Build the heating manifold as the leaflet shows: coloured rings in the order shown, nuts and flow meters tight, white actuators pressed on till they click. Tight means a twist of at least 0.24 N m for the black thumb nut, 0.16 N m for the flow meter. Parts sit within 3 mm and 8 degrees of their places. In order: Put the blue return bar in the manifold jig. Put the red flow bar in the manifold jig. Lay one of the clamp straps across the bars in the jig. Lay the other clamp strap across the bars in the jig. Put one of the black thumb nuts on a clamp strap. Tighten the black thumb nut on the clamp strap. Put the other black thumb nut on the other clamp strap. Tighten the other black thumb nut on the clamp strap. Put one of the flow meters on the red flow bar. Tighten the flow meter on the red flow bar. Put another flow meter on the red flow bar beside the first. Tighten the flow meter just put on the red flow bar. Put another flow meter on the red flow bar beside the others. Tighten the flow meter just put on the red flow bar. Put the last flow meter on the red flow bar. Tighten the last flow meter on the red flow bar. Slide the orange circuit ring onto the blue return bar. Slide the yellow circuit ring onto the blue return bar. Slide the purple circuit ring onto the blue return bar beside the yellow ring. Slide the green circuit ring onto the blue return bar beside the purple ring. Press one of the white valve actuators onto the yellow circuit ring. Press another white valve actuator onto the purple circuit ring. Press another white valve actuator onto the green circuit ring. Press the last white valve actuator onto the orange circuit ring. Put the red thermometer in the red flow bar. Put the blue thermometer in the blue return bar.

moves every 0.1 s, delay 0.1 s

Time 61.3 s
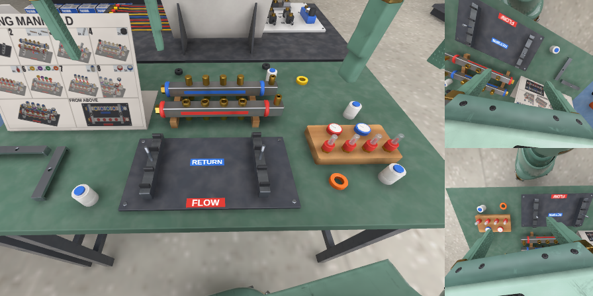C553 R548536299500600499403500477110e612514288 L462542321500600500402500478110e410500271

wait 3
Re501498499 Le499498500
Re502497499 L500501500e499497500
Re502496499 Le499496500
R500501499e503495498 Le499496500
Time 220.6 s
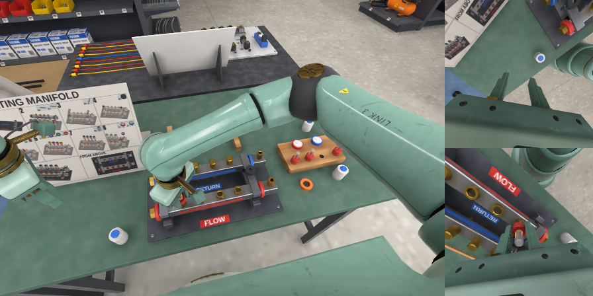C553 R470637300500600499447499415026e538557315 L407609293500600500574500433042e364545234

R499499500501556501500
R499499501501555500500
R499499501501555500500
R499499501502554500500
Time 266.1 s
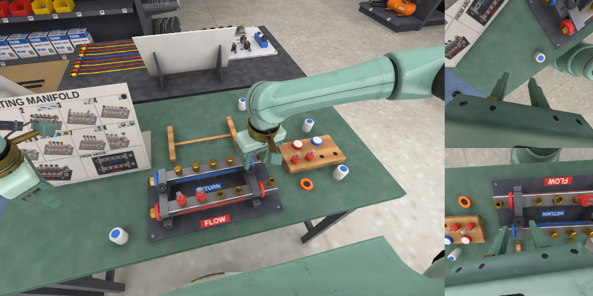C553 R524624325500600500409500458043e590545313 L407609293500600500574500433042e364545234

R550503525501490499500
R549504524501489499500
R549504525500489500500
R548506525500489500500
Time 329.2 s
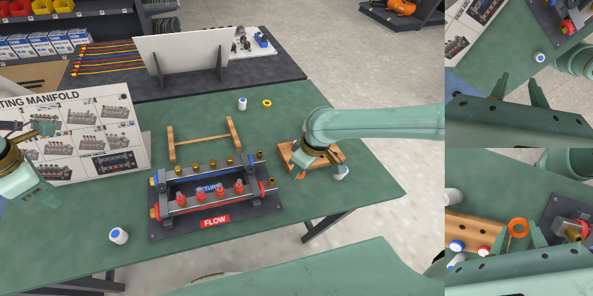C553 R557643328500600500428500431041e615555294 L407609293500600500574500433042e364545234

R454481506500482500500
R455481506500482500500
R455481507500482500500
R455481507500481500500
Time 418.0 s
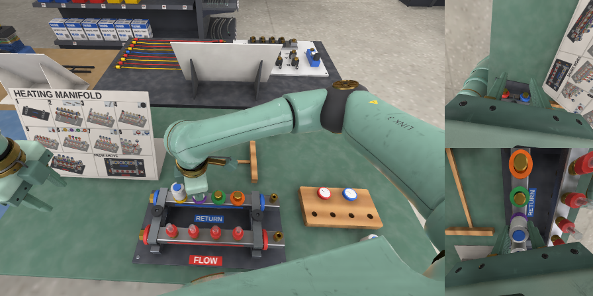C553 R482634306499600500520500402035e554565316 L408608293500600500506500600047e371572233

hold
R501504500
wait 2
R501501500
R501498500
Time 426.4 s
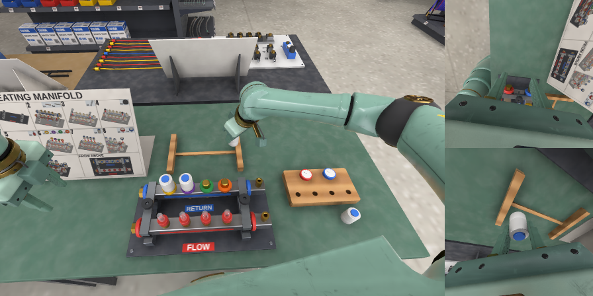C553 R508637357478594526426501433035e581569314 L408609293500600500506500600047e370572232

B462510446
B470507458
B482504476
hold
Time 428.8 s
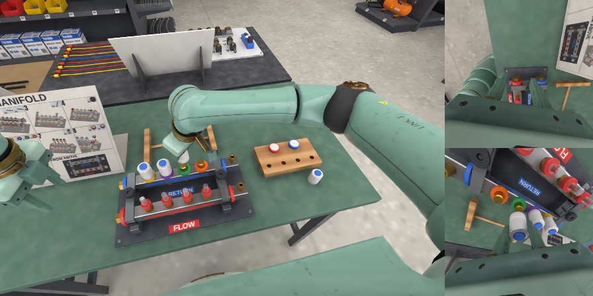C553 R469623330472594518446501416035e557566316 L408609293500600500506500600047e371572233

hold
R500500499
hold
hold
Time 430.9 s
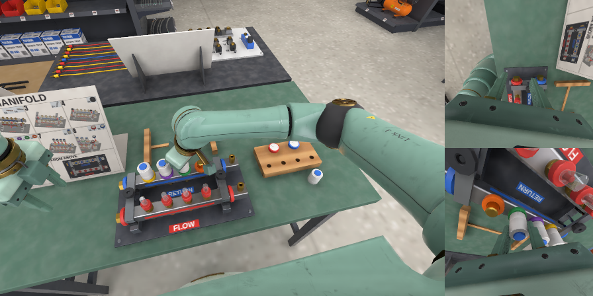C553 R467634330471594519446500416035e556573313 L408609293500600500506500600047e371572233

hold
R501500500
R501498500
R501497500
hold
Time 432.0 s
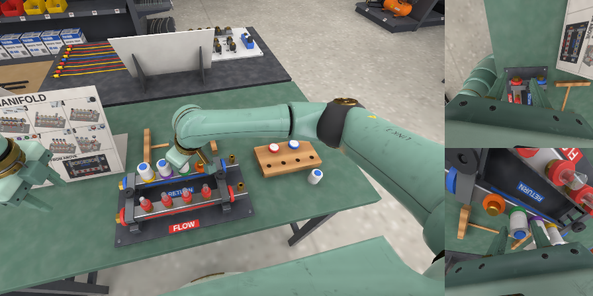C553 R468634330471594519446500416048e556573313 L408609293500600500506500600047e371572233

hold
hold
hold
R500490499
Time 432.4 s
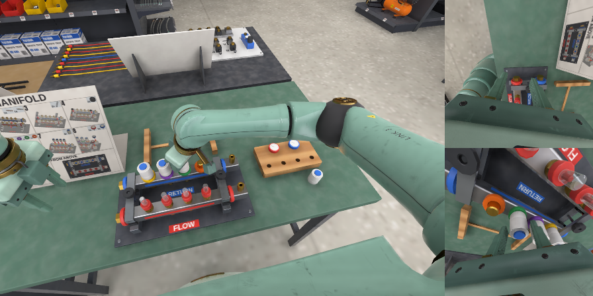C553 R468634329472594519446500416048e556573313 L408609293500600500506500600047e371572233

R502479499500500500510
R510470500499500499500
R520467499498500498500
R535480499498500497500
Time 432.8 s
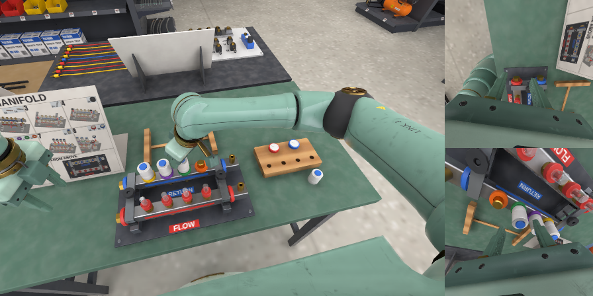C553 R470624329472594518446500416058e558568315 L408609293500600500506500600047e371572233

R548497499498500496500
R555506500497500495500
R556508500497500496500
R555509499497500496500
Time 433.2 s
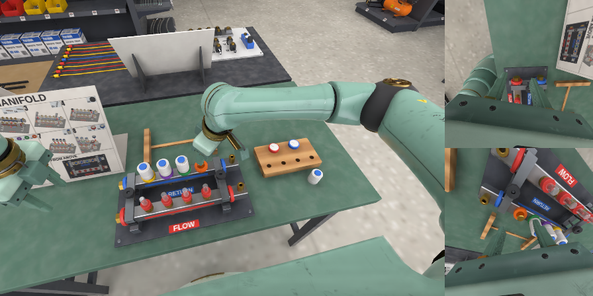C553 R490622329477596515446501416058e573564315 L408609293500600500506500600047e371572233

R555509499497500495500
R554508499497500495500
R555508499497501496500
R555508499497501496500
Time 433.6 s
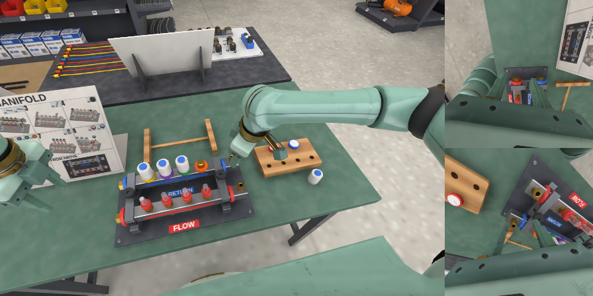C553 R513626329483598512446501416058e592562309 L408609293500600500506500600047e371572233

R554508499497500496500
R555508500497500496500
R555508500497500496500
R554507500497500495500
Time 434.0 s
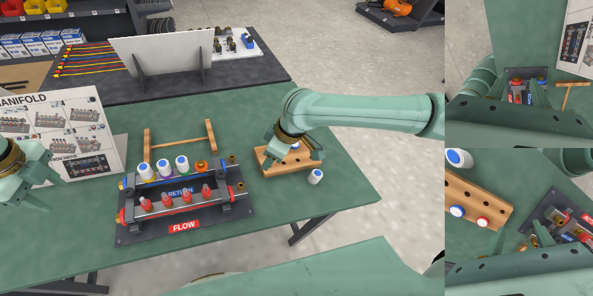C553 R537629329488599508446500416058e608560299 L408609293500600500506500600047e371572233

R553507499497500495500
R554508499498500496500
R554508500498500496500
R553511500497501496500
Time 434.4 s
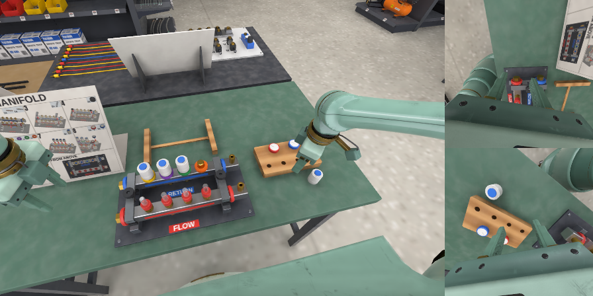C553 R560633329494600504446500416058e619556288 L408609293500600500506500600047e371572233

R548514500497501496500
R534520500498500496500
R517522500
R506516500
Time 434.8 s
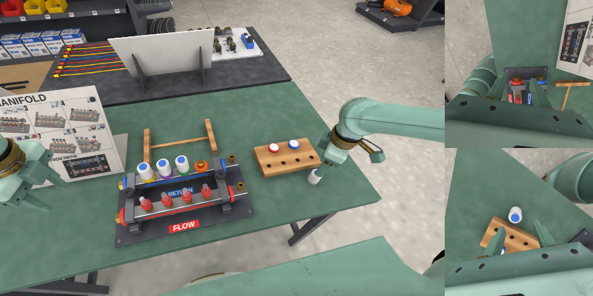C553 R577640329499600500446500416058e624554281 L408608293500600500506500600047e370572233

R502507500500500499500
hold
R500500499
hold
R500500500
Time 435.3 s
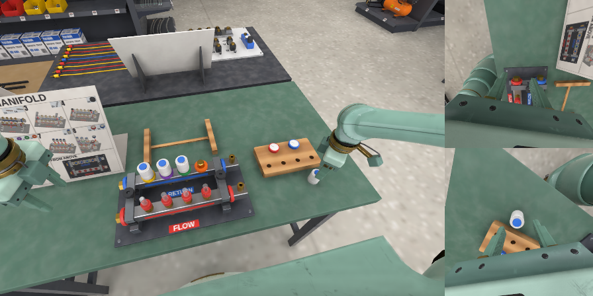C553 R579643329500600500446500416058e624556281 L408609293500600500506500600047e371572233

hold
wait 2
R500509503
R501520505
R501525504
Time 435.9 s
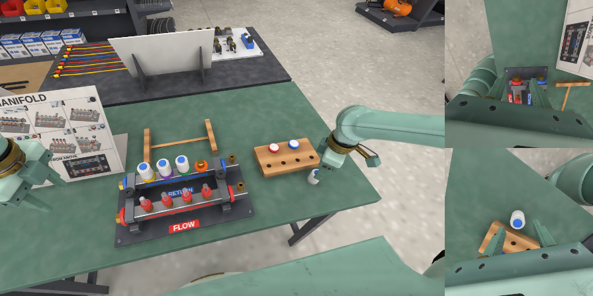C553 R579646330500600500446500416058e623556282 L408609293500600500506500600047e371572233

R501524501e493508507
R500520500
R500514500
R500508499
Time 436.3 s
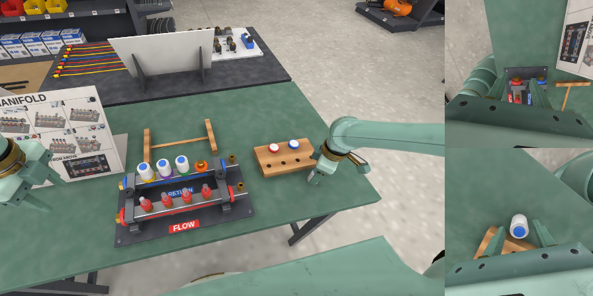C553 R579656331500600500446500416058e620560285 L408609293500600500506500600047e371572233

R500504500500500500460
R500501500500500500460
R500499500500500500460
R500498500500500500490
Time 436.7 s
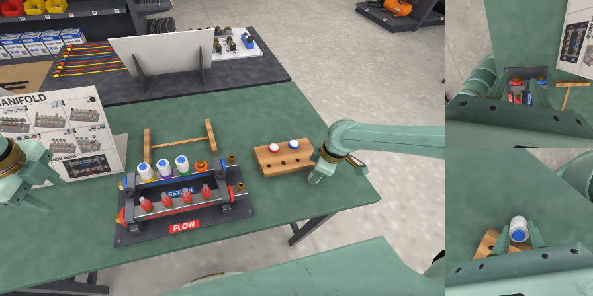C553 R579658331500600500446500416035e619562285 L408609293500600500506500600047e371572233

R500499500500500500490
R500499499500500500490
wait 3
R499490500
R496479500
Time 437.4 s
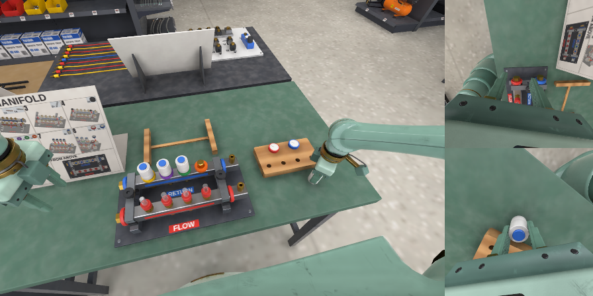C553 R579657331500600500446500416035e620561285 L408609293500600500506500600047e371572233

R484472500
R470471499
R458476500
R453481500
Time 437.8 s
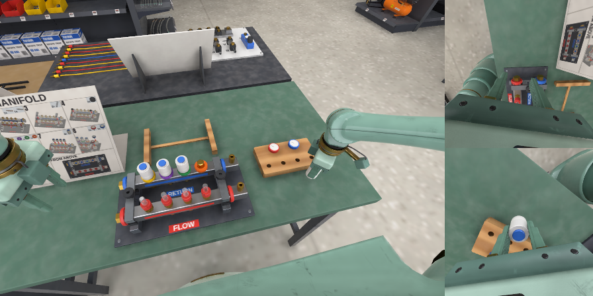C553 R572647331500600500446500416035e620559286 L408609293500600500506500600047e370572233

R450483500
R451483500
R450483500
R450483500e469499527
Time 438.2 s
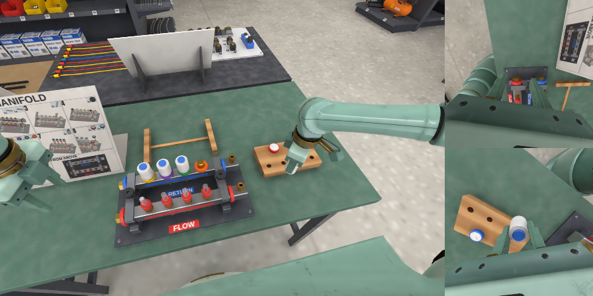C553 R551639331500600500446500416035e611561296 L408609293500600500506500600047e371572233

R450484501
R451484501
R451483500
R451483500
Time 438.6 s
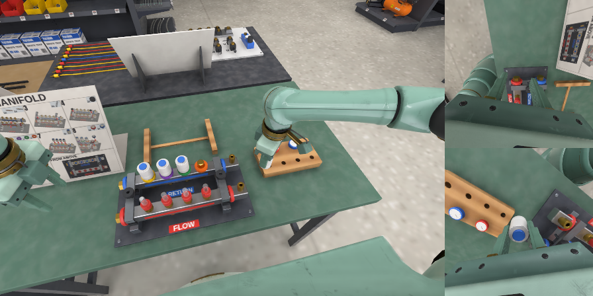C553 R530632331500600500446500416035e597560307 L408608293500600500506500600047e371572233

R450483500
R451484500
R451483500
R451483501
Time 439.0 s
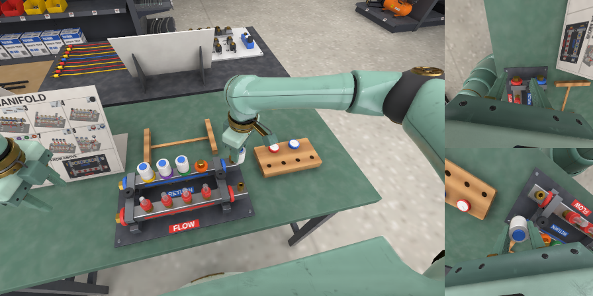C553 R508625331500600500446500416035e579558315 L408608293500600500506500600047e371572233

R450486501
R453491500
R466503500
R483514500
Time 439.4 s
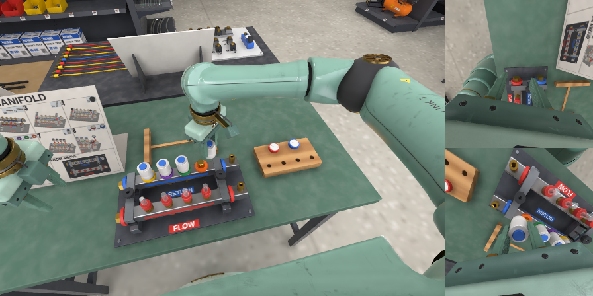C553 R487619332501600499446500416035e558555318 L408608293500600500506500600047e371572233

R494514500
R499507500
R499502500
hold
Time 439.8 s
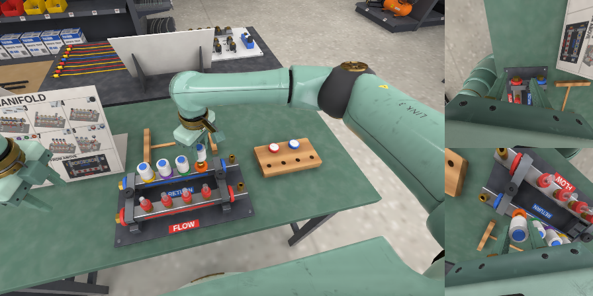C553 R482624331500600499446499416035e553558318 L408608293500600500506500600047e370572233

hold
hold
hold
R500511499
R500522499
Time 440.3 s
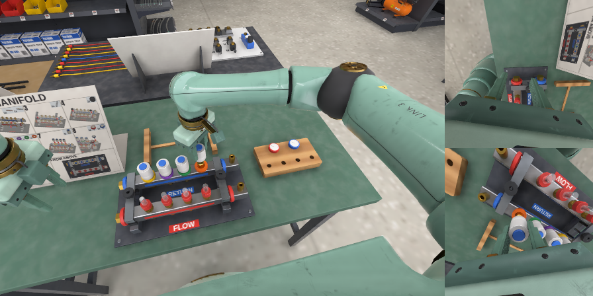C553 R482624332500600500446500416035e553558318 L408608293500600500506500600047e371572233

R500522499
R500516500
R500513500
R501513500
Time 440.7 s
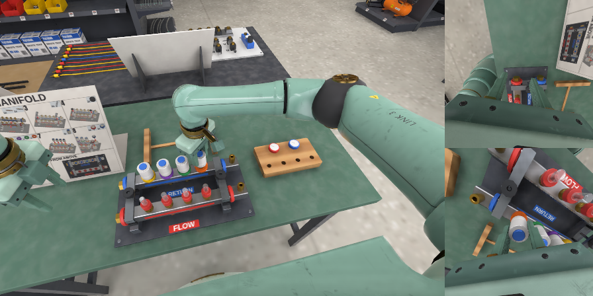C553 R482633331500600500446500416035e552563316 L408608293500600500506500600047e371572233

R500508500
hold
hold
R501501499
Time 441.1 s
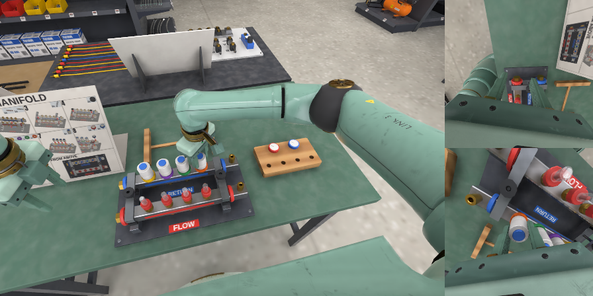C553 R482635332500600500446500416035e551565316 L408608293500600500506500600047e370572233

R501498499
R500497499
hold
hold
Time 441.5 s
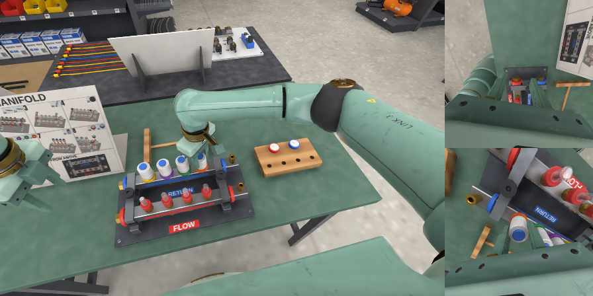C553 R482635331500600500446500416035e552565316 L408608293500600500506500600047e371572233

hold
R500497499500500500514
R500497499500500500513
R501498500
hold
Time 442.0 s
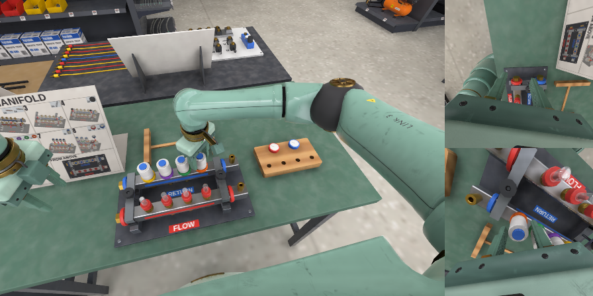C553 R482634331500600500446499416049e552564316 L408608293500600500506500600047e371572233

hold
hold
hold
R500500499
hold
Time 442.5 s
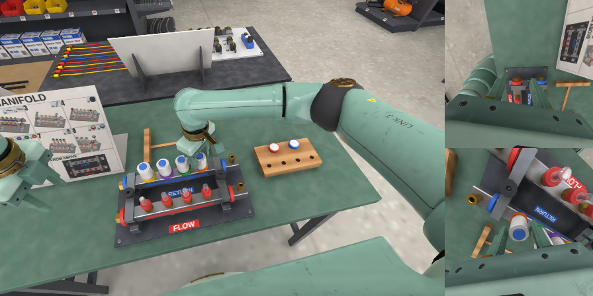C553 R482635332500600500446500416048e552564316 L408608293500600500506500600047e371572233

hold
hold
R500490499
R502480500500500500511
R508470503
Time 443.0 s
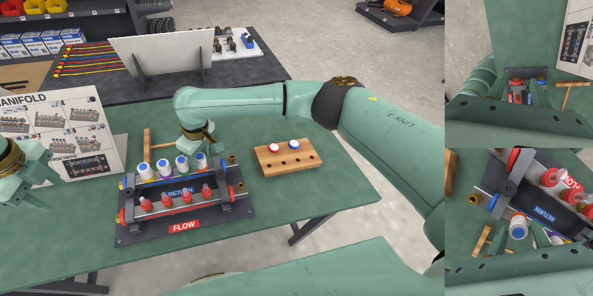C553 R482632331500600500446500416049e552564316 L408608293500600500506500600047e371572233

R516467506
R530481511
R542499516
R547509518
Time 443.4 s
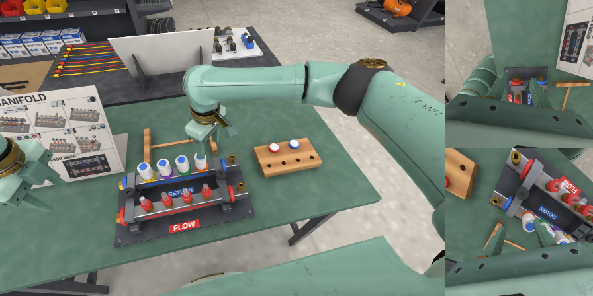C553 R491622335500600500446500416059e560557318 L408608293500600500506500600047e371572233

R548511519
R547511519
R547511519
R547511519
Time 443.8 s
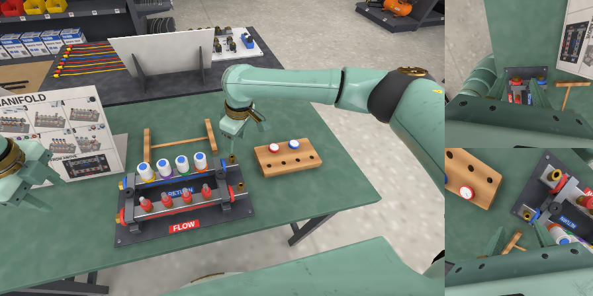C553 R511627344500600500446499416059e576559315 L408608293500600500506500600047e371572233

R547511518
R547510519
R546511519
R545515518
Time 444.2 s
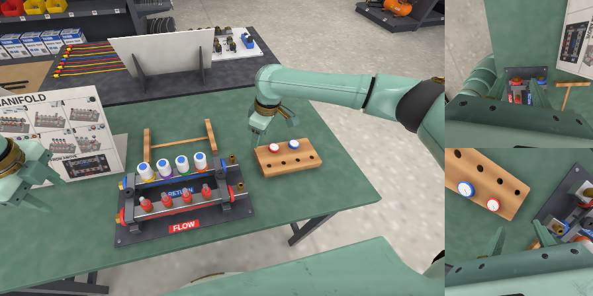C553 R532632352500600499446499416059e588561311 L408608293500600500506500600047e371572233

R540518516501500500500
R528522512
R514522506
R505516502
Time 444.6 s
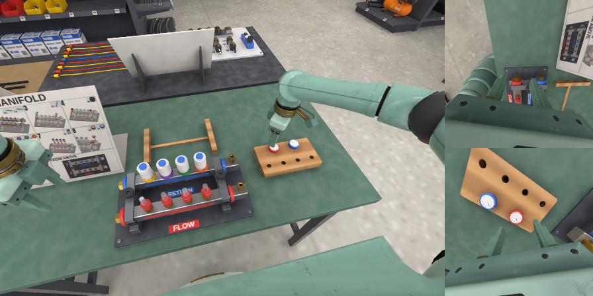C553 R546641358500600500446499416059e594564307 L408608293500600500506500600047e370572233

R501507501
hold
hold
hold
hold
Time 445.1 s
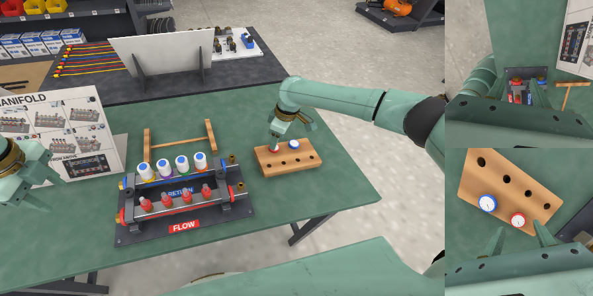C553 R547644358500600500446500416059e594566306 L408608293500600500506500600047e371572233

hold
R500512501
R501523502
R501524501
R500517500
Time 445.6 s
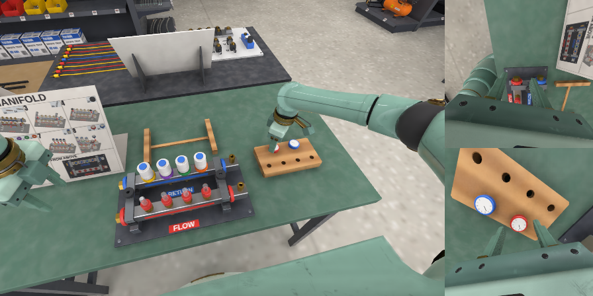C553 R547650359500600500446500416059e592568307 L408608293500600500506500600047e371572233

R500510500
R500505500500500499460
R500501500500500499460
R500499499501500500460
